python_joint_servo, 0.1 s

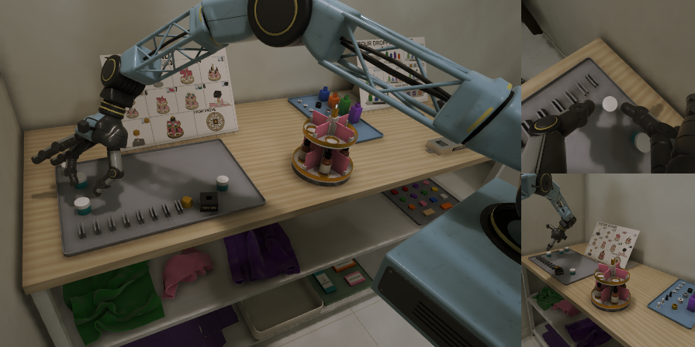R joints -17 71 11 54 29 61 -31, 820 473 91, -24 53 -81, 83 54 11, 43, tips 0 -34 176, 30 125 157, 0 32 178, -30 122 159. Torso joints 583. Camera 40 601 684, 60 -53 -60, -60 -79 10
arm.servo_j([-0.292, 1.243, 0.189, 0.948, 0.513, 1.060, -0.535])
arm.gripper.move(0.043)
arm.move_thumb(0.000, -0.034, 0.176)
arm.move_index(0.030, 0.125, 0.157)
arm.move_middle(0.000, 0.032, 0.178)
arm.move_ring(-0.030, 0.122, 0.159)
torso.move(0.583)

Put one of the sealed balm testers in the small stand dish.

arm.servo_j([-0.307, 1.283, 0.195, 0.901, 0.513, 1.053, -0.527])
arm.move_index(0.030, 0.124, 0.157)
arm.move_ring(-0.030, 0.126, 0.156)
